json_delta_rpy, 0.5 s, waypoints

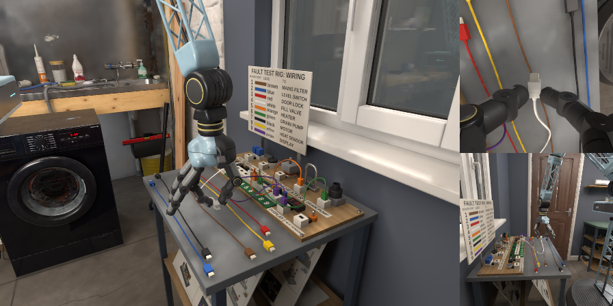R 585 -124 80, 1 0 -100, -97 22 -1, 12, tips 0 -21 175, 30 111 168, 0 14 178, -30 105 171. Base. Camera 354 -707 447, 40 84 -36, 90 -44 -2

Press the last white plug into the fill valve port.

{"arm": {"position": {"x": 82.0, "y": -61.0, "z": 11.7}, "rotation": {"roll": 0.0, "pitch": 0.4, "yaw": -12.9}, "grip": 0.00, "thumb": {"thumb_x": 0.0, "thumb_y": 3.8, "thumb_z": -1.1}, "index": {"index_x": 0.0, "index_y": 2.1, "index_z": -1.7}, "middle": {"middle_x": 0.0, "middle_y": -4.7, "middle_z": -2.0}, "ring": {"ring_x": 0.0, "ring_y": 0.2, "ring_z": -0.2}}}
